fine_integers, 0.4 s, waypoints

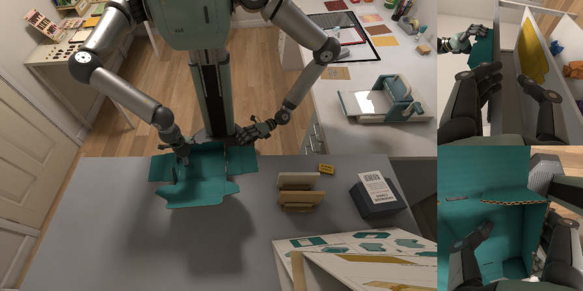R 473 -51 848, -21 7 -98, -97 -12 20, 64, tips 0 -39 144, 23 44 147, 0 43 147, -23 43 146. L 363 179 784, 50 -85 -16, -10 13 -99, 25, tips 0 22 144, 23 -22 146, 0 -21 146, -23 -22 146. Base. Camera 981 195 1666, -56 -12 -82, -5 99 -11
47336,-5104,84793,22591,-20257,-3105,6450,0,-3893,14393,2303,4448,14673,0,4327,14651,-2303,4321,14638,36327,17918,78366,-5857,20920,-17900,2525,0,2195,14400,2303,-2217,14620,0,-2100,14603,-2303,-2214,14595,0,0,0

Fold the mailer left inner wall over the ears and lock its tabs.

46924,-5338,83962,22409,-20132,-3386,6151,0,-4126,14483,2303,4348,14673,0,3765,14641,-2303,3817,14639,36576,18031,76066,-5872,20583,-18125,2789,0,2395,14500,2303,-2161,14643,0,-2201,14630,-2303,-2274,14621,45,-65,-4
